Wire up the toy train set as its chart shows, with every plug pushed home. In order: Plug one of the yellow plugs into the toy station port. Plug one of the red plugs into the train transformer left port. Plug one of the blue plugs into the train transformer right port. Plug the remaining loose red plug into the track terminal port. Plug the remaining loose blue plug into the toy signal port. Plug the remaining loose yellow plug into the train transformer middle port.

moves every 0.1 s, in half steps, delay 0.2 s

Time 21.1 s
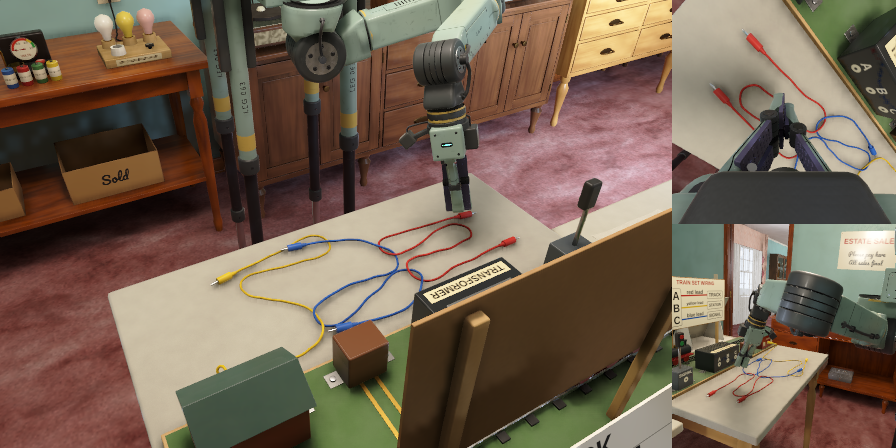C537 R555637444520595475472481406000e577574543

R523524574517436518500
R523526569520440515500
R516522552519454511500
R511516534514470507500
R507510522511482505500
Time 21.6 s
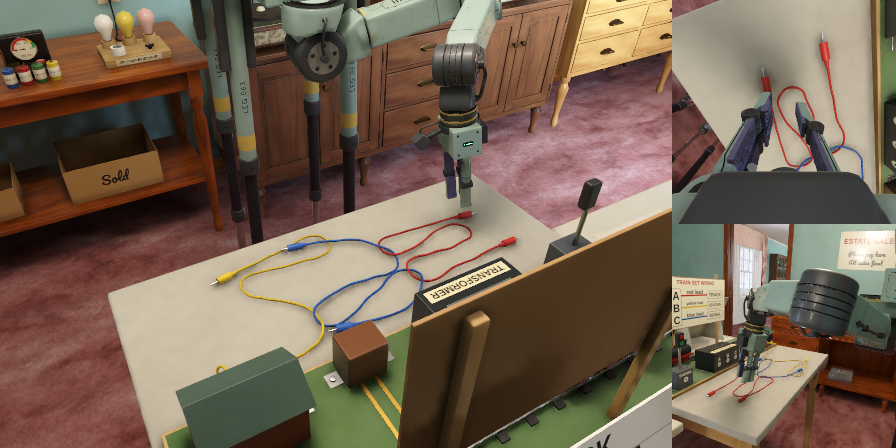C537 R561642460514599495521492402034e575573549

R503506512507490503500
R502502506503494501500
hold
hold
hold
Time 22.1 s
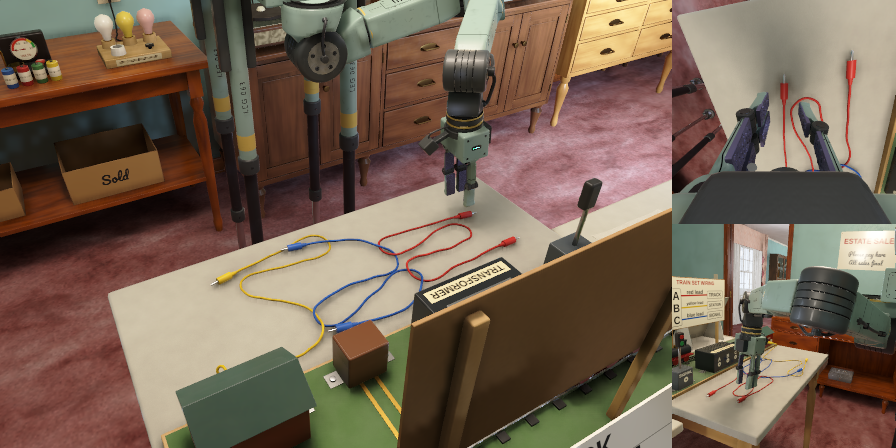C537 R562644464511599504534500406038e575573549

R500518500498500508485
R501538502496498515500
R501550502496498512500
R501548502497500507500
R500538500498500504500
R500526500
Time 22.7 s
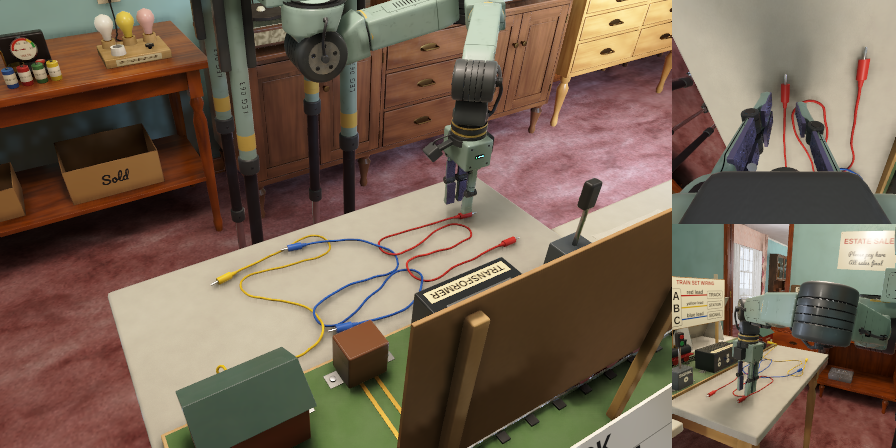C537 R562650464504600502535500406026e576578551

R500516500500500500500
R500508500
R500508500500500500477
hold
R501508502
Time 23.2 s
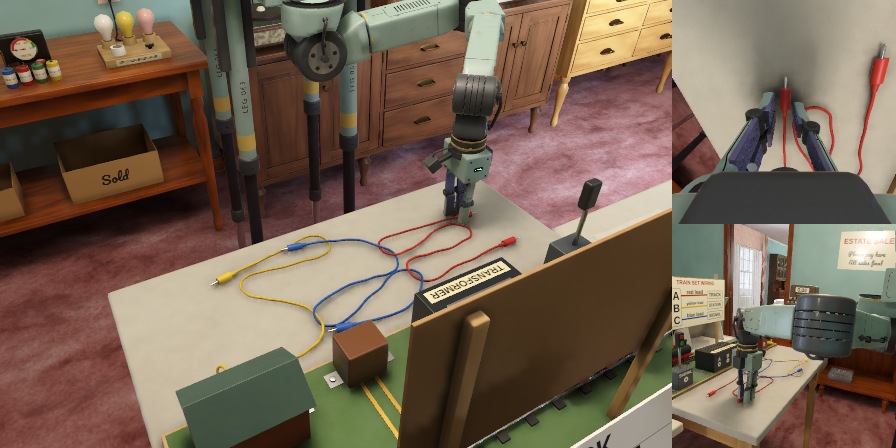C537 R562656464503600501534500406022e576582552

R499508503503500501500
hold
hold
hold
hold
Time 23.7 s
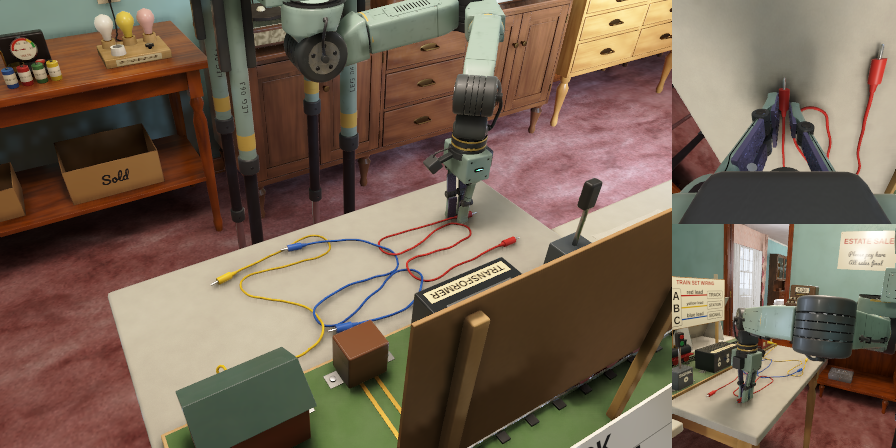C537 R562656464503600500535499406012e576582552

hold
hold
R498486504
R497462499503504501500
R496440476496522493500
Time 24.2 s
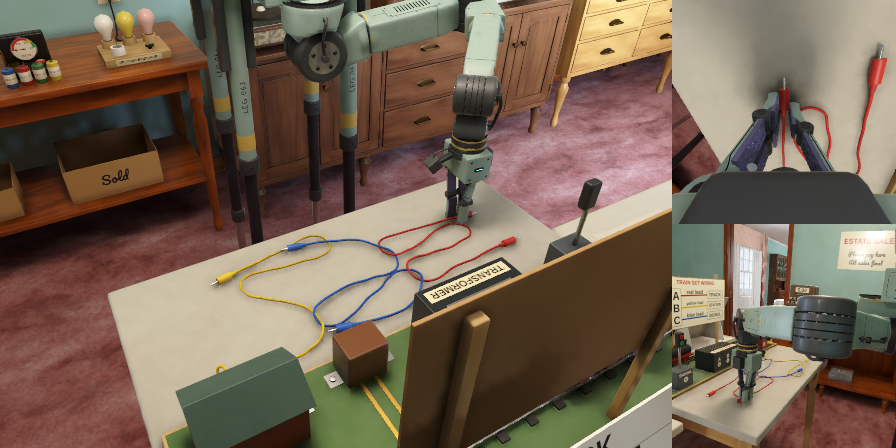C537 R562656464503600500535499406011e576582552

R491432451488544489500
R486442422484568480500
R481460401483586475500
R478478392494596480500
R476490386508602487500
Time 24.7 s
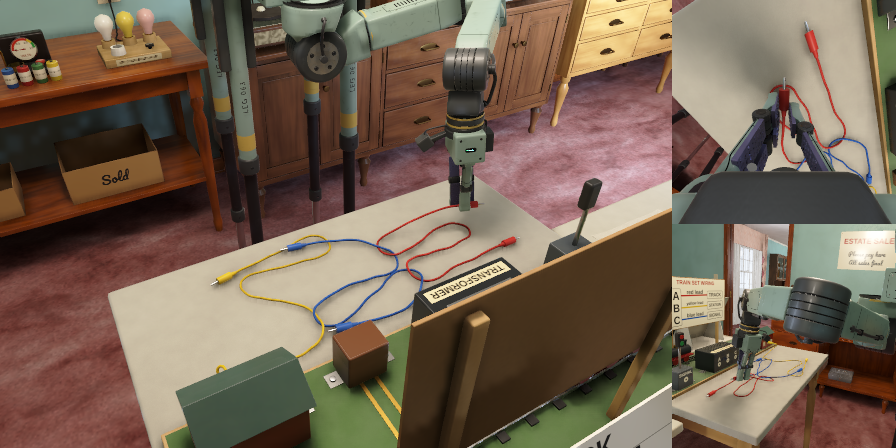C537 R560641452511599489496490401011e576576547

R475504389519598497500
R478516404526588506500
R484526419524570510500
R493532440516548509500
R501528466505524504500
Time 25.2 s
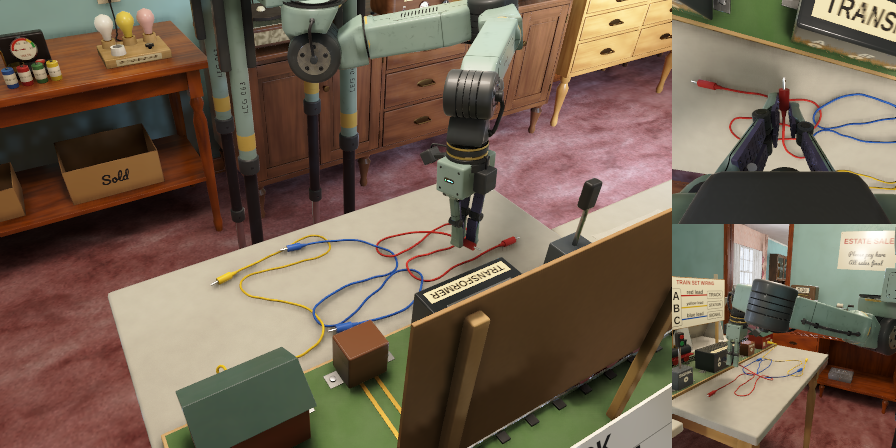C537 R554642424505600494421500438011e578578517

R505522482501508502500
R504516492
R502510496
R502504499
hold
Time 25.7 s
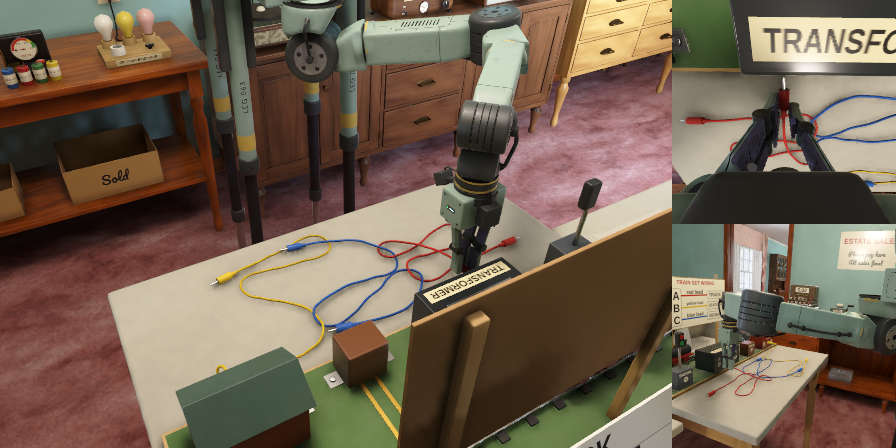C537 R554648417501600498413500451011e577583505

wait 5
R502498496
R503496493
R504496492
R504498492
R504500492
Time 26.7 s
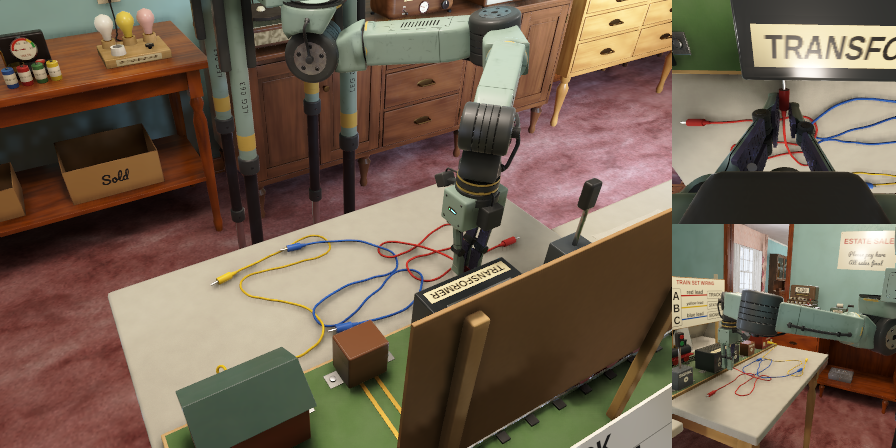C537 R555648416501600498413500451011e577583504

R504500492
R505500489
R505500489
R504502492499500498500
hold
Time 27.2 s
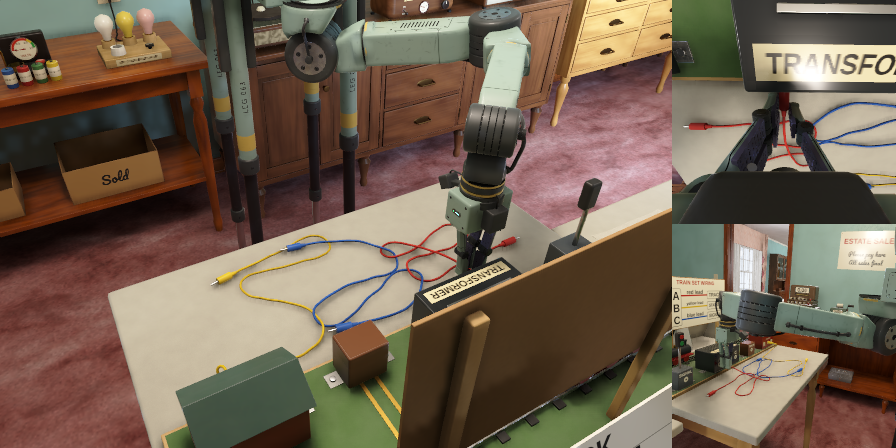C537 R556647414500600499413500451011e576583503

hold
hold
R506500491
R509500484
R511500481
R511502481
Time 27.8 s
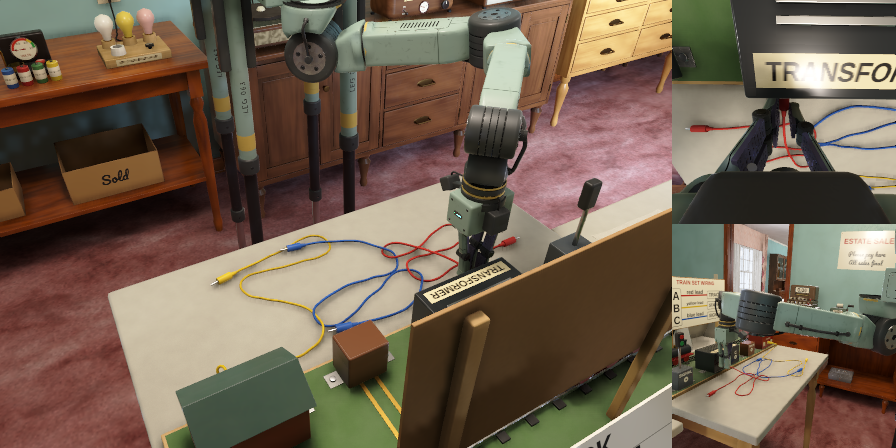C537 R556647413501600499413500451011e576583502

hold
hold
R504500495
R498500501
R499500503
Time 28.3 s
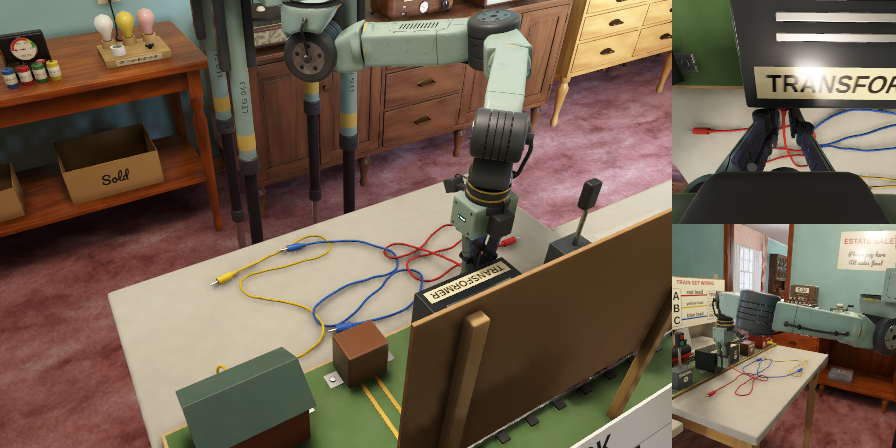C537 R557647412500600500413500451011e575584500

hold
hold
R498500501500500500512
hold
hold
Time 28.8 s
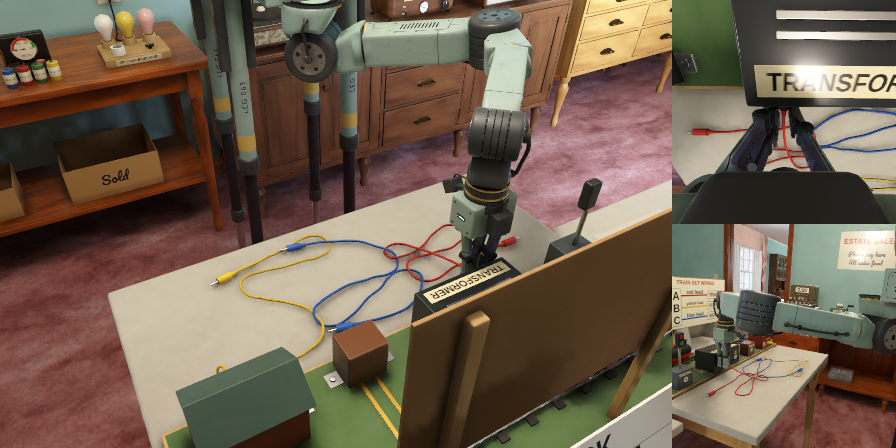C537 R557647412501600498413500451011e576583501

hold
hold
hold
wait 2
R498480504500498500515
R491460508497490499500
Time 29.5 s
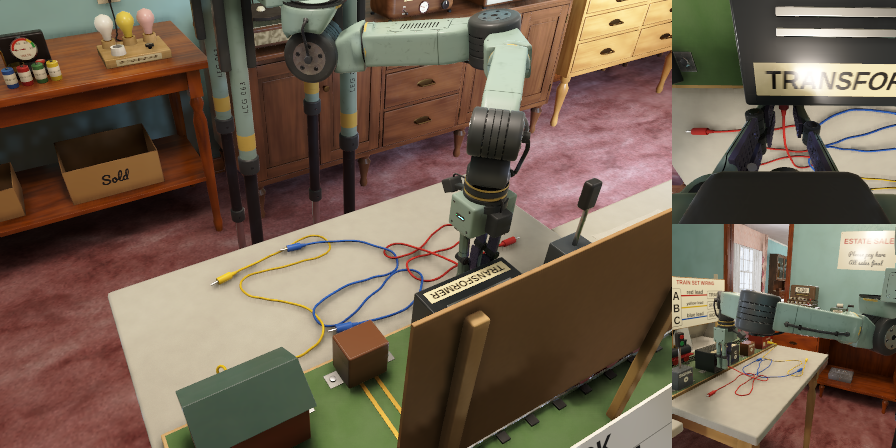C537 R557647412501600498413500451023e576583501

R475456512489460498500
R460466513482428498500
R452478508476410500500
R451488506472402505500e502482528
R452492504471400510500e503492522
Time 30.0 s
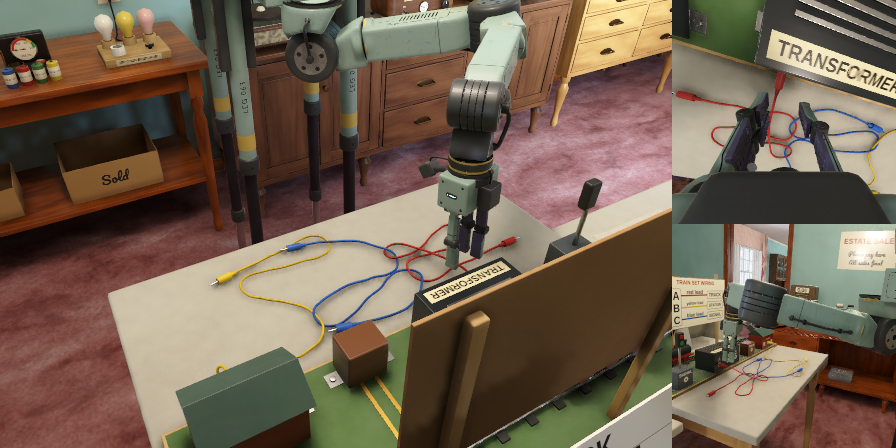C537 R551639414505599489436495424038e576578506

R452492501471398515500
R453494498473398521500
R455498494475398527500
R457498490477398530500
R457498486479398533500
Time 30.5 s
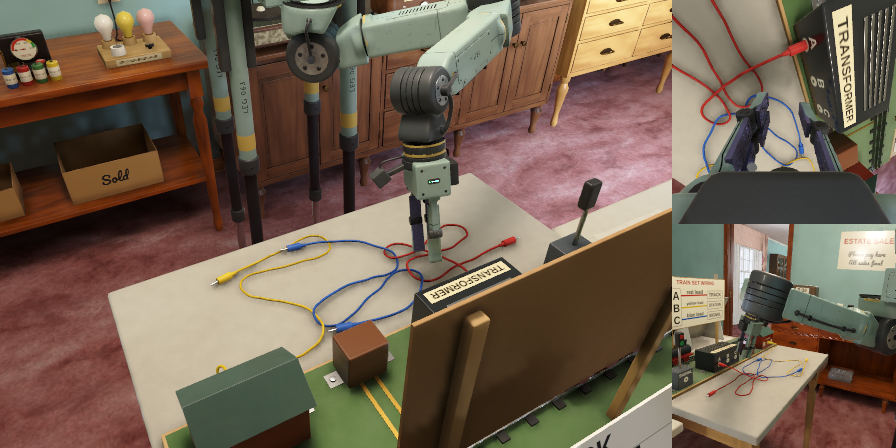C537 R538637415511595472522470407038e576574510

R458498485482400534500
R462500483484398537500
R462500480486398541500
R463502477489398541500
R464504476493400539500
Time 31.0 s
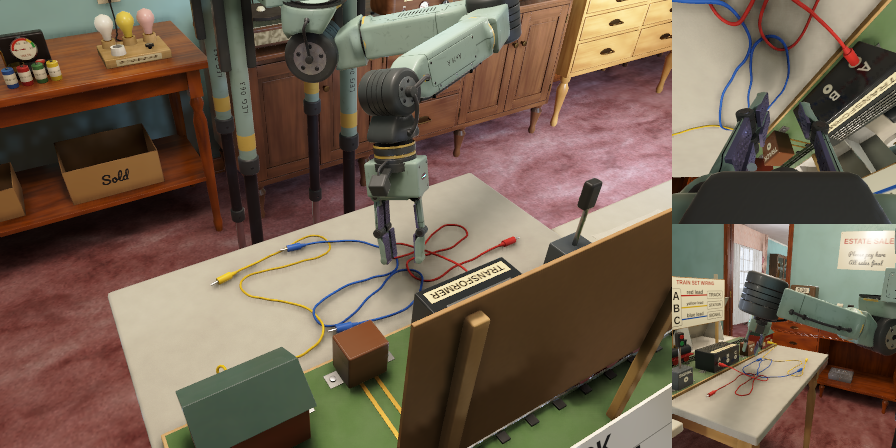C537 R527637411511594467594479472038e575574504

R464506476496400541500e490524456
R468508474501400540500e489526455
R468510471505398540500e484520451
R470514470510402537500
R469516468515402536500
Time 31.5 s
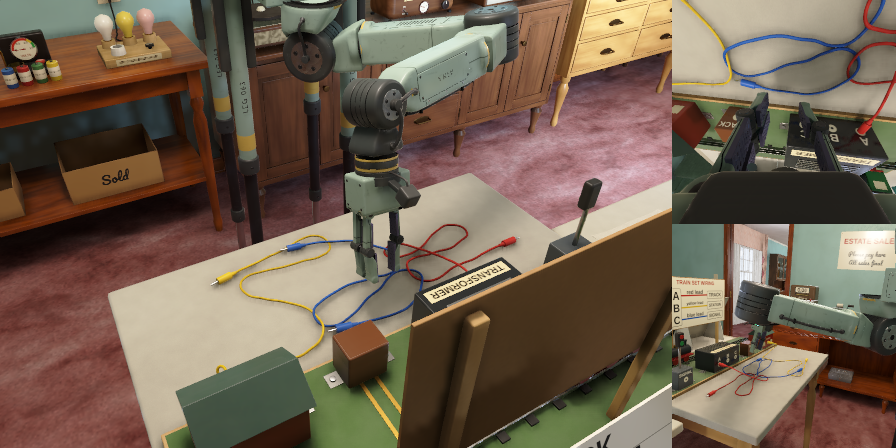C537 R518638404505596472579513559038e572579493

R473518467521404531500
R476518468525408529500
R478516471523420523500
R483512478518436516500
R488506486513458508500
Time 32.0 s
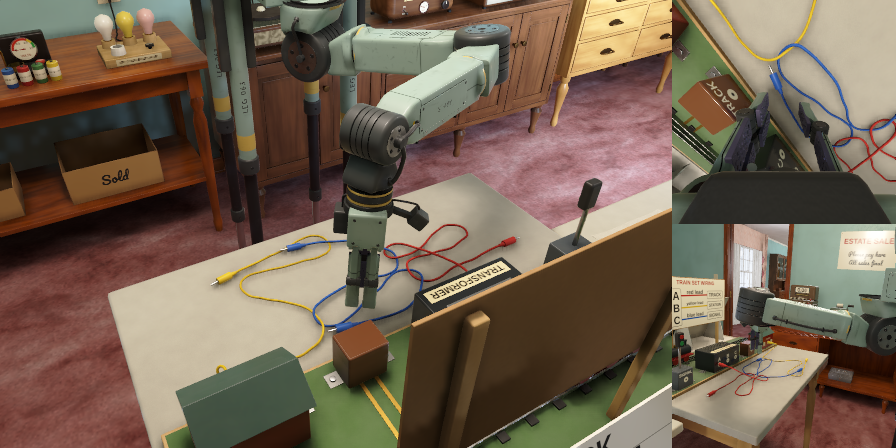C537 R510642396493599490500510599038e565583479

R493504493508474504500
R497502495504486502500
R498502497501492502500
hold
hold
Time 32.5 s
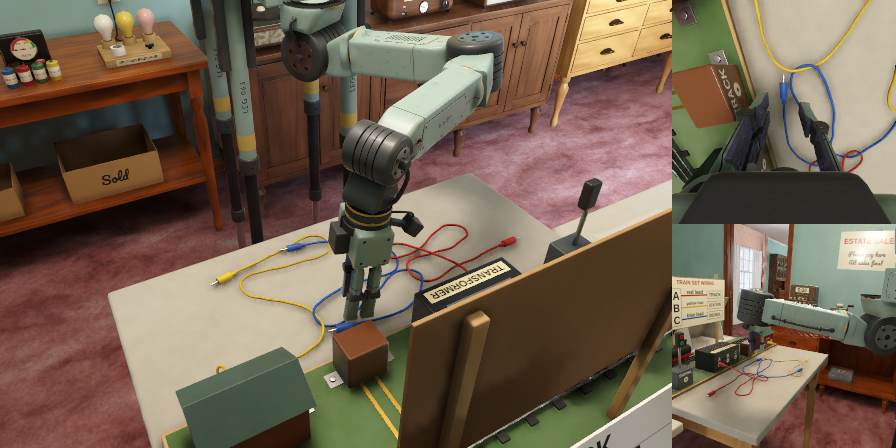C537 R508644393489599496470500595038e561584473

hold
R500516500503498493485
R499536498505496487500
R499548498505498487500
R499550498503498491500
R500538500
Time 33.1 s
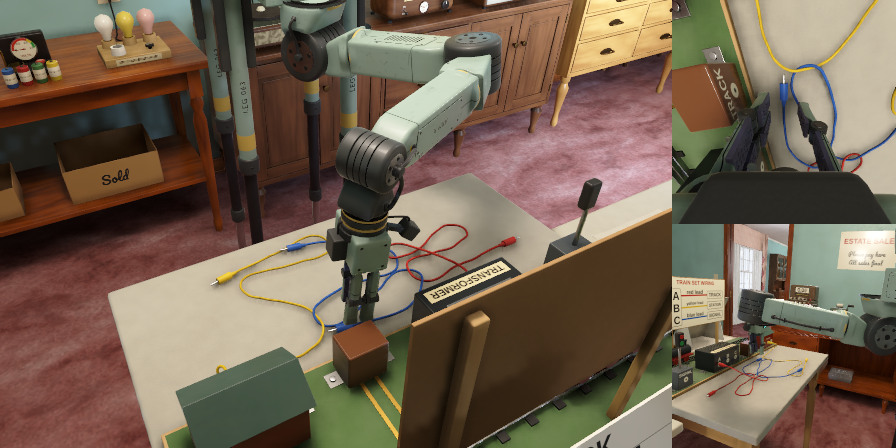C537 R508648392494600498468500595032e559584471

R500526500
R500514500
R500510500
R500510500500500500477
hold
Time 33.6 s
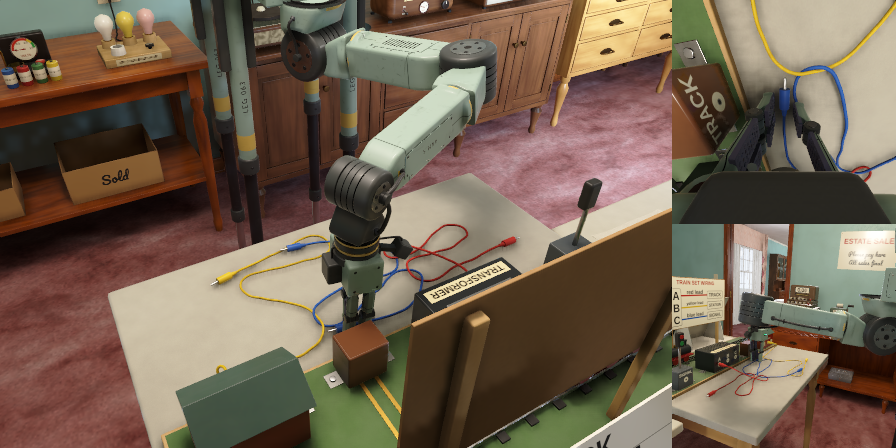C537 R508656392498600499467500594023e558587468

hold
hold
hold
hold
hold
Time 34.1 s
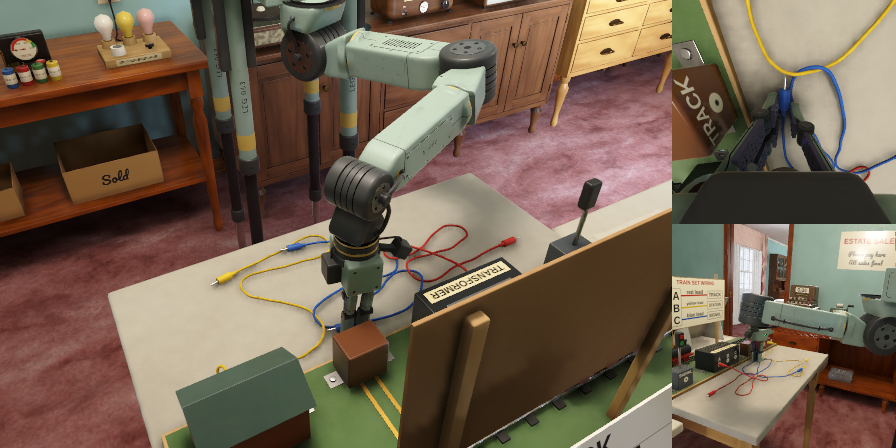C537 R507656393497600500467499594012e558587468

hold
hold
hold
R502488496
R502466499497504499500
R500444507492526498500
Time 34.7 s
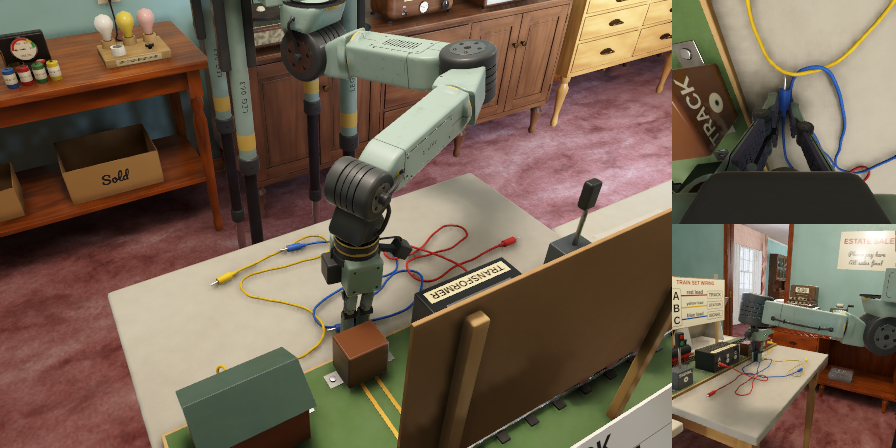C537 R507656393497600500467499594011e558587468

R501434519487550495500
R502446528481574489500
R501464530478588486500e533488548
R502476532479594480500
R502480532482596476500
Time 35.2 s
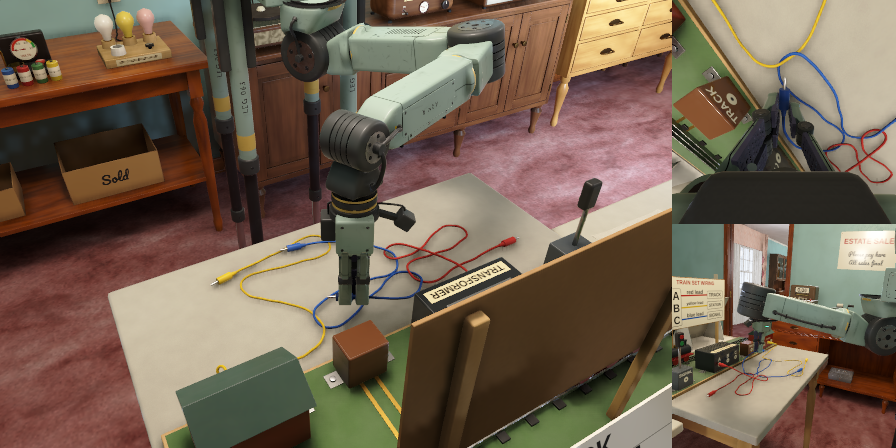C537 R508643397501599488509512599011e561580474

R504482531484598472500
R506484527487600470500
R511490524492600467500
R512492521496598466500
R512494518500600464500
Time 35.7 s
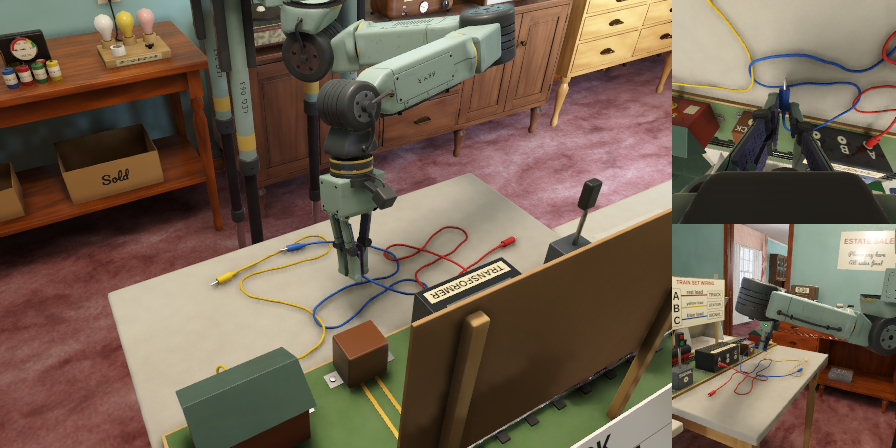C537 R509638404505595470585512552011e569577487

R515496514501598463500
R517498510506598462500
R518500509509600463500
R520502508511600463500
R522502507511600463500
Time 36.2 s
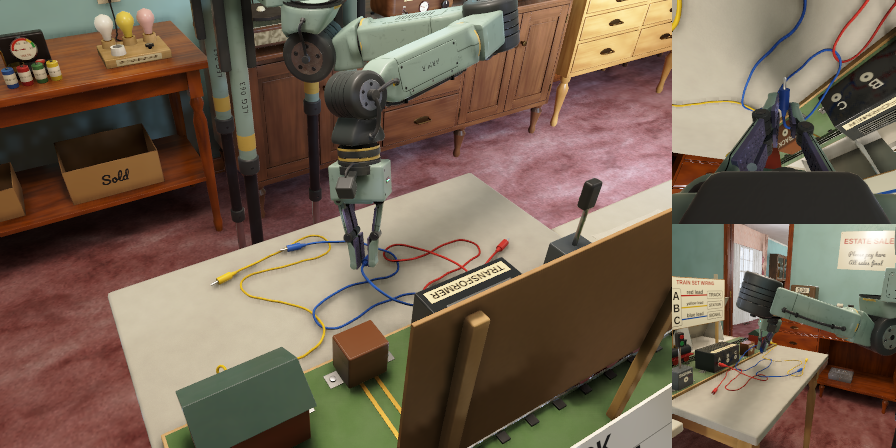C537 R513636409507594466591480464011e571574494

R519502504514600467500
R521504503518600469500
R525508498520600472500
R527510496522600475500
R526510492523598480500e498518482
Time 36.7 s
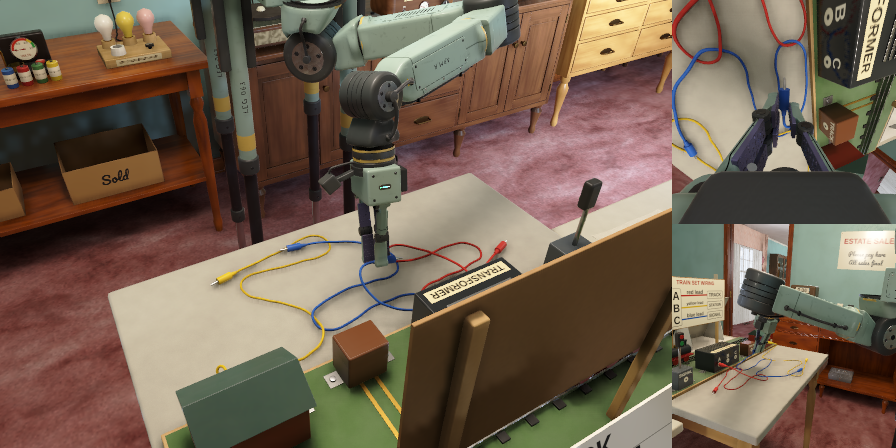C537 R519637410506596472518471406011e572573497

R528510491525600483500
R527512489528600488500
R528514488526596492500
R524522486519576497500
R520530484513552498500
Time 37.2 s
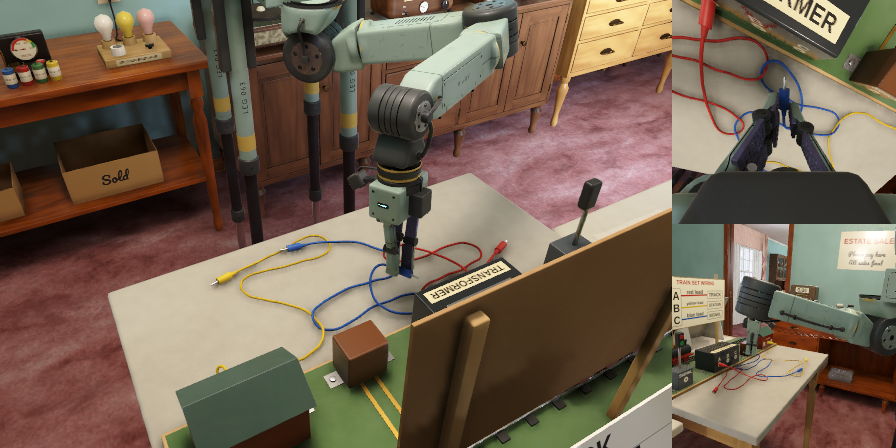C537 R526640407502599490433494426011e571577492

R516530484506528498500
R508522487
R504514492
R502506496500500500500
hold
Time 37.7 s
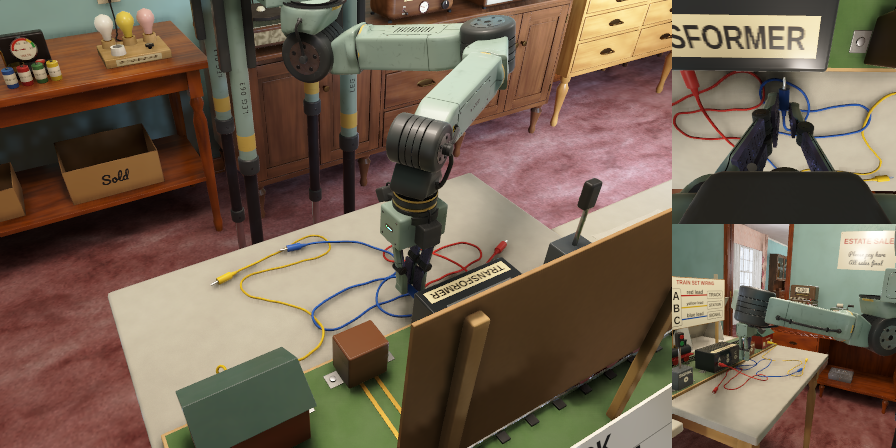C537 R530647404501600498413500451011e569582486

R500500500
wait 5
R502500496
R503500491
R505500489
R505500489
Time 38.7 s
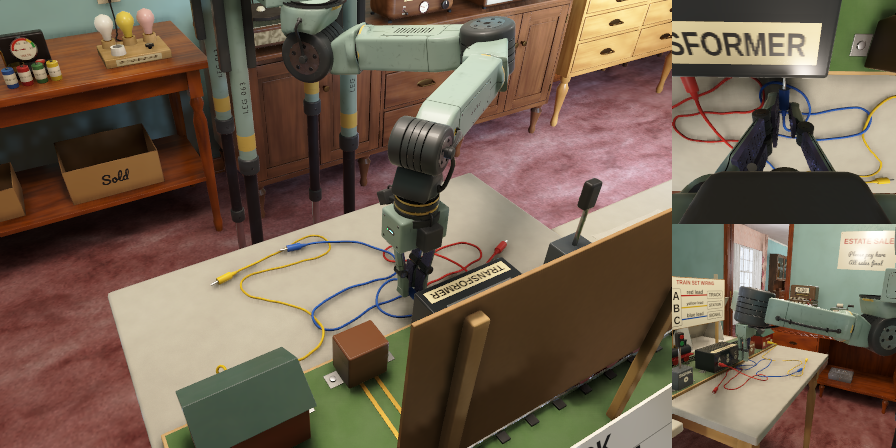C537 R531647403501600498413500451011e569582486

R507500488
R507500488
R504500492
hold
hold
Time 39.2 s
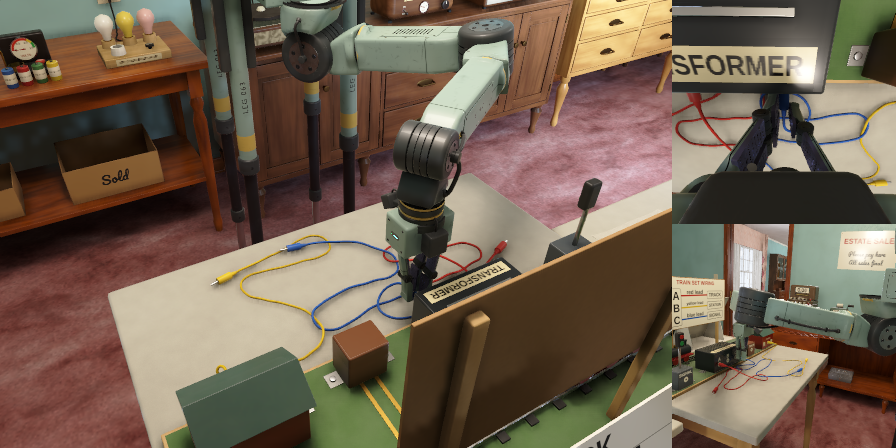C537 R532647400501600499413500451011e568583484

R507500488
R509500482
R511500481
R511502481
R509502484
R505502489
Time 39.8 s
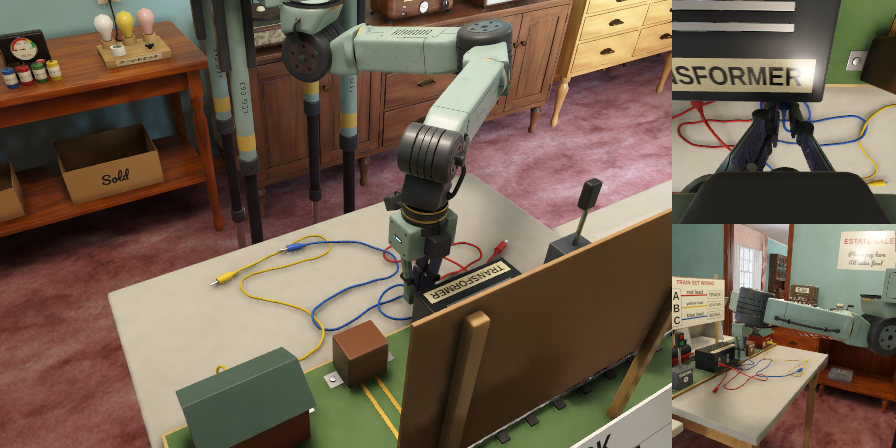C537 R533647399501600500413500451011e567583482

R502502496
R499502503
hold
R499500503
hold
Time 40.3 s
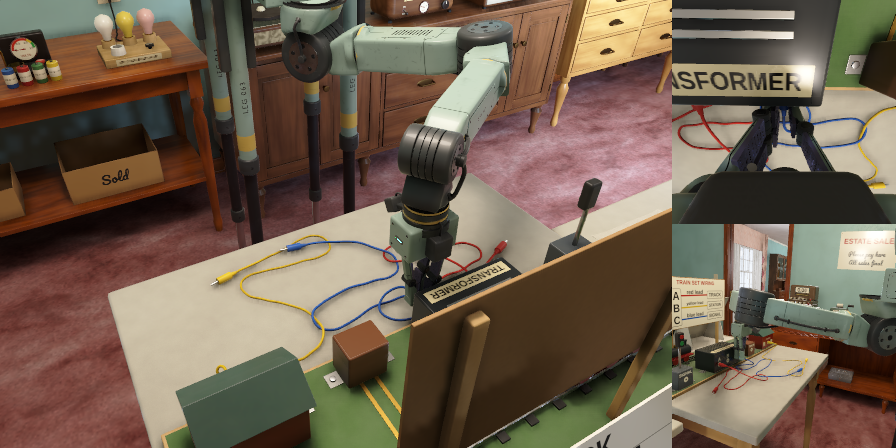C537 R533647398501600498413500451011e567583483

hold
R498500501500500500511
hold
hold
hold
hold
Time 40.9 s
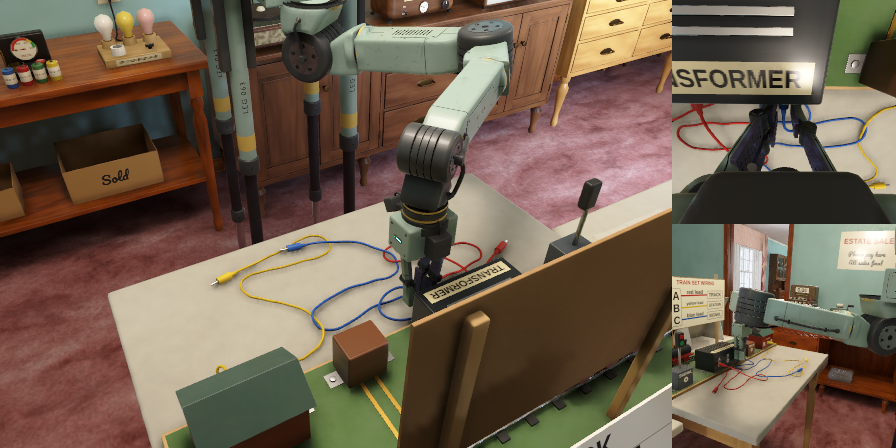C537 R533647399501600498413500451020e568583483

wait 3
R498480508500498500515
R500460517494492499500
R512452543482470495500
R528460566468444492500
R544474579461424495500
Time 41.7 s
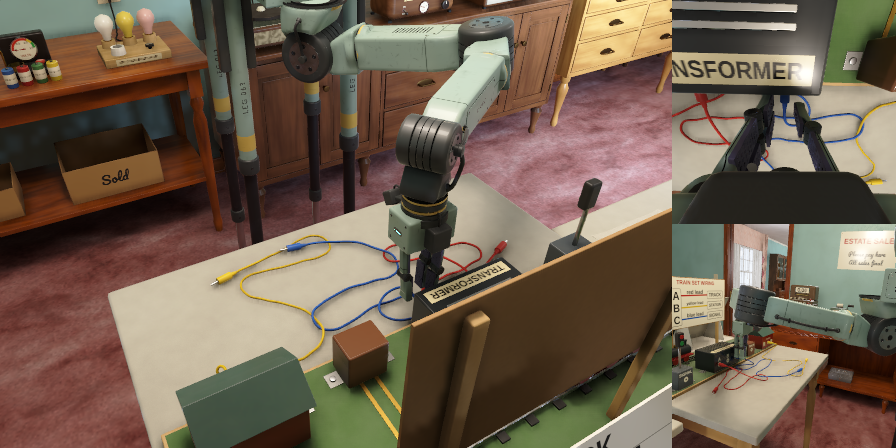C537 R532643400502600496414500449028e568581485

R556484583461412503500e536486642
R569492574466406511500e525504626
R584498566475398517500e516508610
R589504556489398522500e508510576
R590512550501398526500
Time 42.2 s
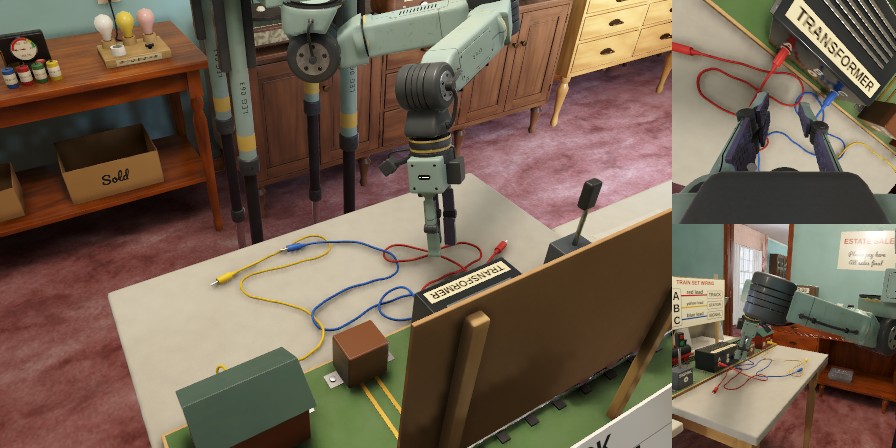C537 R545637420515594471466477409037e577575518

R585520546514404527500
R576526540524414525500
R557524531530432519500
R546522525528444513500
R530514516522462507500
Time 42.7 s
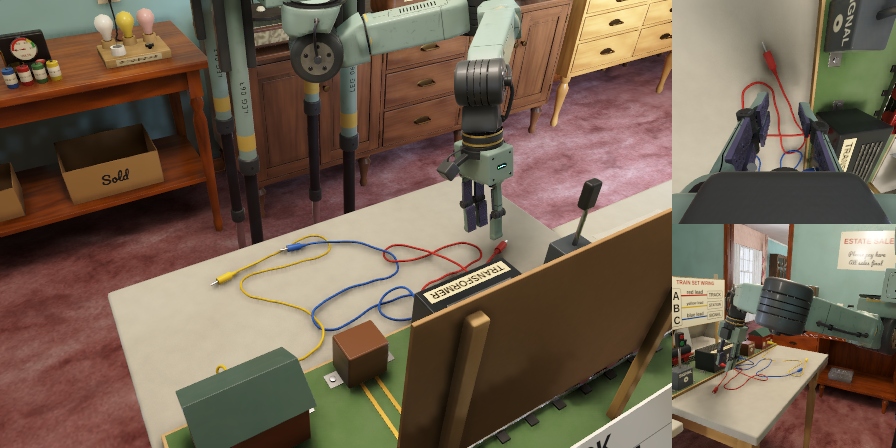C537 R567640433514598488553482417037e578577528

R518508509514478503500
R508504504507490500500
R505502504503494501500
R503502501
hold
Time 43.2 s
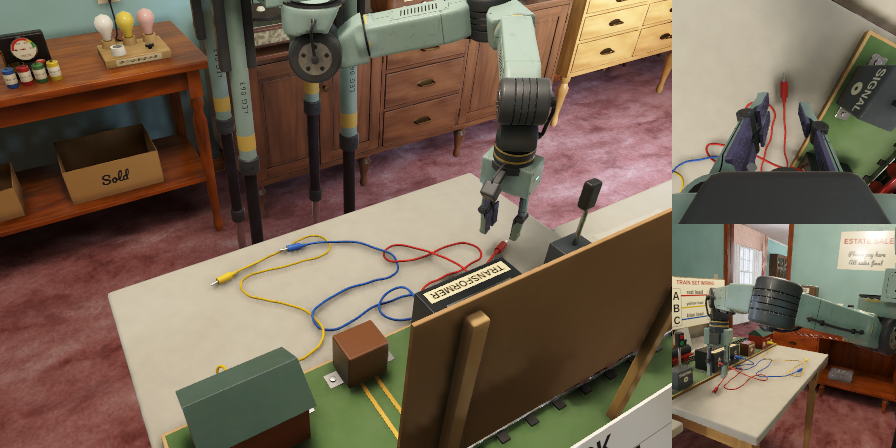C537 R575644437508599509577500436037e578577521

hold
hold
R501518502493502504485
R501536502488502508500
R502550503488500508500
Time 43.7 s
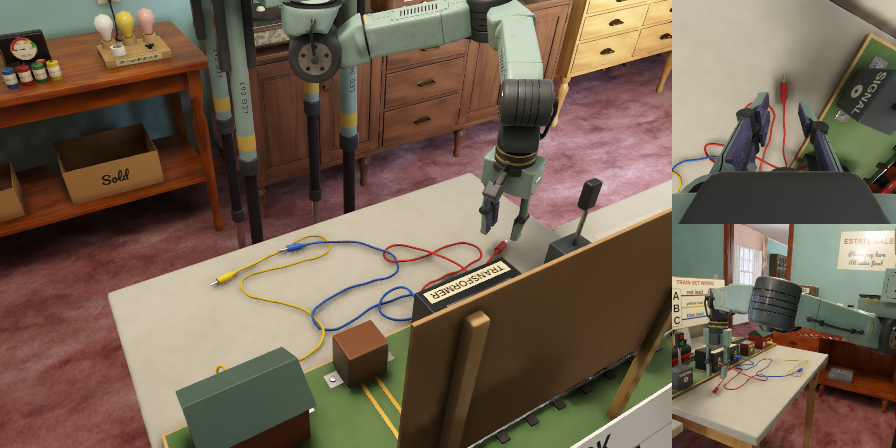C537 R575644437507599509578500437037e578577521

R500550500492500506500
R500540500
R500526500
R500516500
R500510500
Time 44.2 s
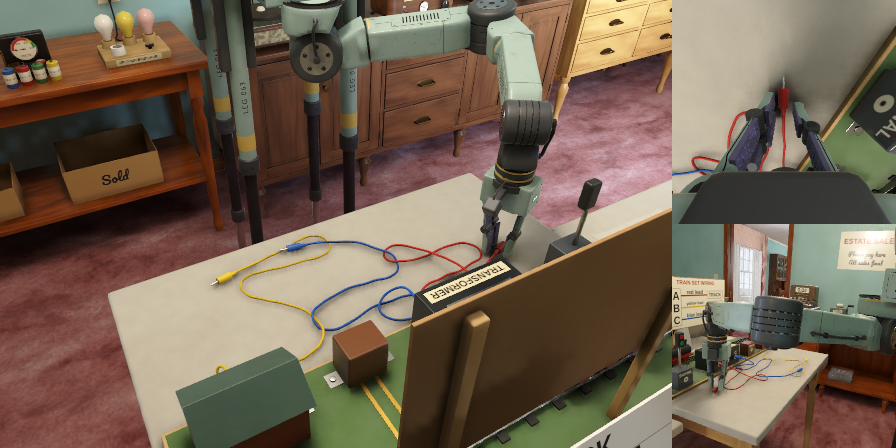C537 R575655437502600502577499437022e580585526

R500510500500500500477
hold
hold
hold
R503508498
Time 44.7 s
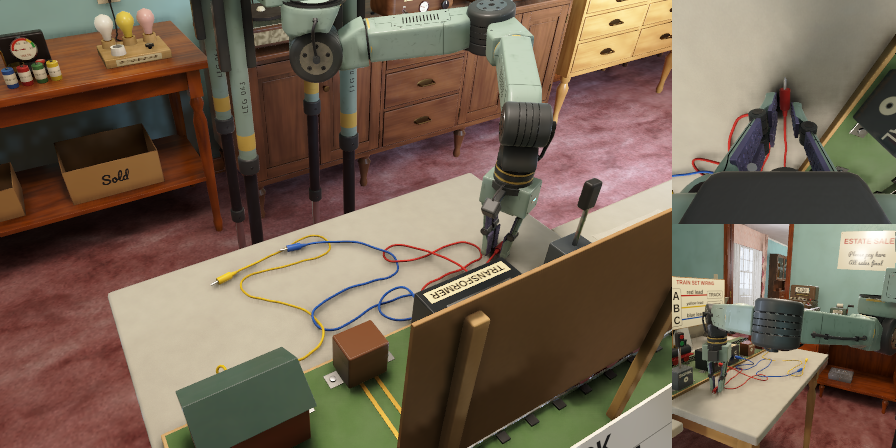C537 R575656437501600501577500436014e580585526

hold
hold
hold
hold
hold
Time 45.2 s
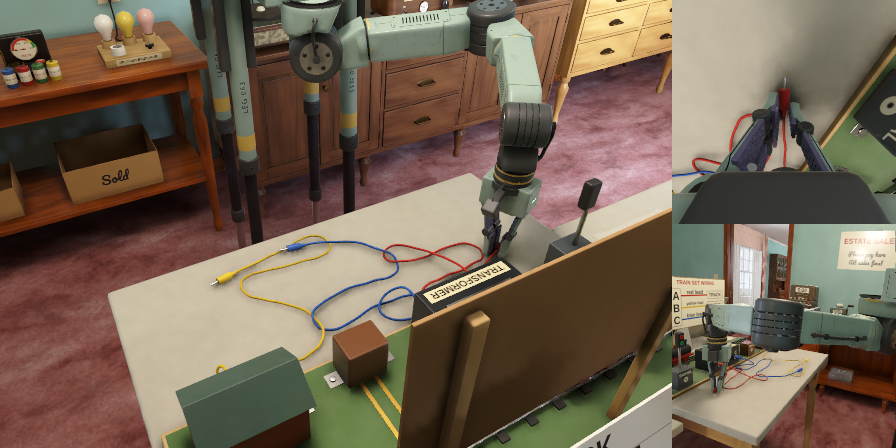C537 R575656437501600501577500436011e580586526

R503488498
R499468498501500497500
R478446500495510496500
R453436503488524493500
R425440503481542486500
R400456502478554481500
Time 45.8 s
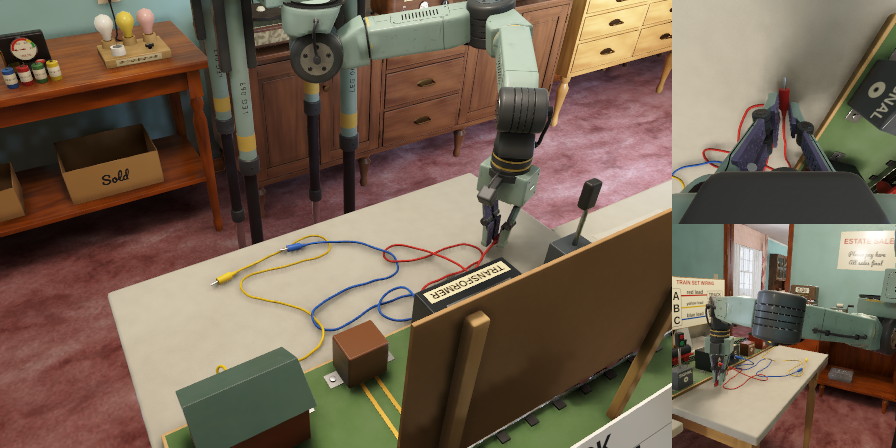C537 R572648437504600498574496432011e580582527

R382466498478564479500
R377472489481570479500
R378482474489574481500e501494458
R382488462495574482500
R385496448500576486500
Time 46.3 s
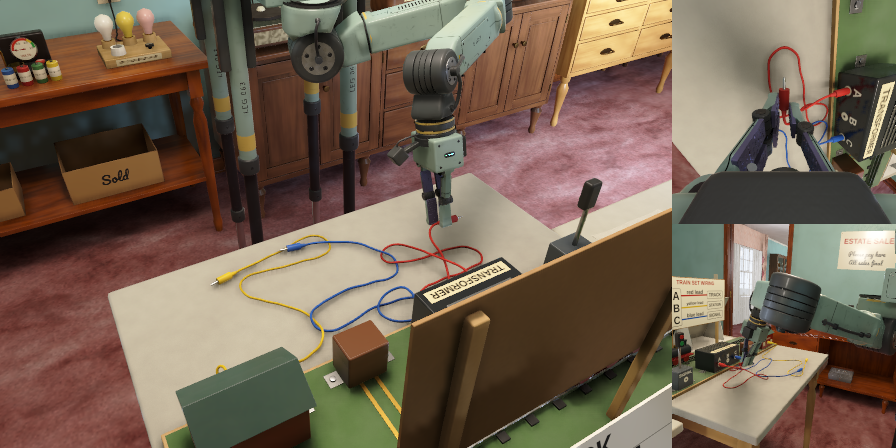C537 R544638436514596475526472408011e578575532

R391498439505576487500
R399504426511574488500
R408508415517572489500
R422510403523568491500
R438512397527564494500
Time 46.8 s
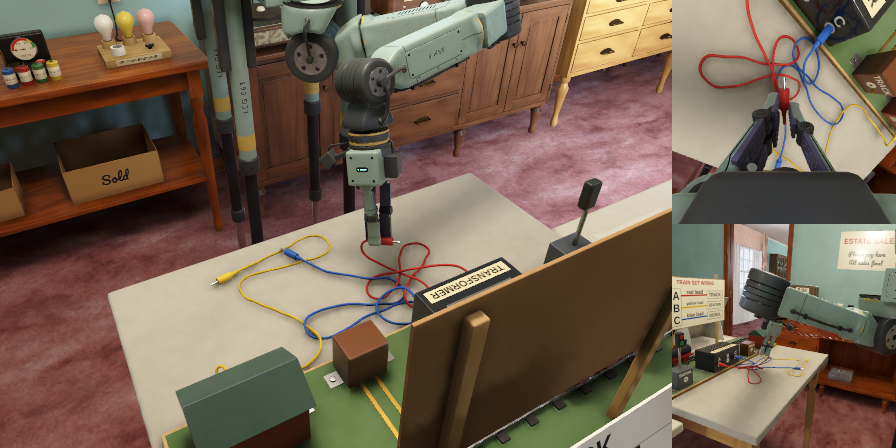C537 R515637420508596472457478412011e575573506

R448516398529560497500
R457520404529552500500
R473524424520538501500
R489528445511524502500
R502528467503512501500
